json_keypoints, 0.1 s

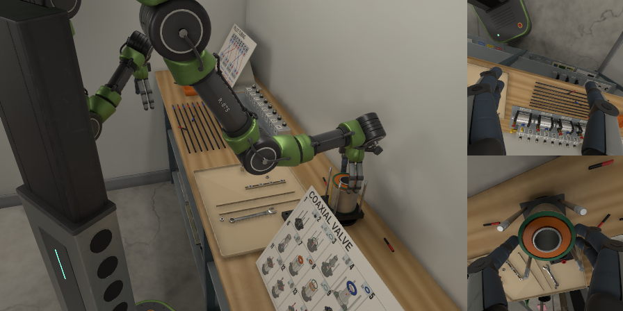R 583 -455 1013, -2 0 -100, -77 -64 1, 87, tips 0 -50 145, 12 53 146, -12 55 147. L 414 320 1137, 0 0 -100, 42 91 0, 126, tips 0 75 145, 12 -74 147, -12 -74 147. Base. Camera -461 -785 1780, 66 51 -55, 61 -79 1
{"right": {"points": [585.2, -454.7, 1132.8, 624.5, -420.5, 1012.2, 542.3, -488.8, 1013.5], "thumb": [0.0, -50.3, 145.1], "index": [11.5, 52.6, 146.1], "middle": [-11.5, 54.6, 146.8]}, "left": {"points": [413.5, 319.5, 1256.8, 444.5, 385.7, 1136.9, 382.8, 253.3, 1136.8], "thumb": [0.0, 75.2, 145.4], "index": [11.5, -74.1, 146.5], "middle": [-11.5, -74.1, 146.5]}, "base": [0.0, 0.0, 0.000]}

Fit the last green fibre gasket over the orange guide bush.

{"right": {"points": [583.8, -454.9, 1143.3, 624.9, -419.7, 1022.8, 539.8, -490.5, 1023.9], "thumb": [0.0, -52.9, 145.2], "index": [11.5, 55.1, 146.1], "middle": [-11.5, 57.6, 146.8]}, "left": {"points": [413.6, 319.5, 1256.8, 444.7, 385.7, 1136.8, 383.0, 253.3, 1136.8]}}
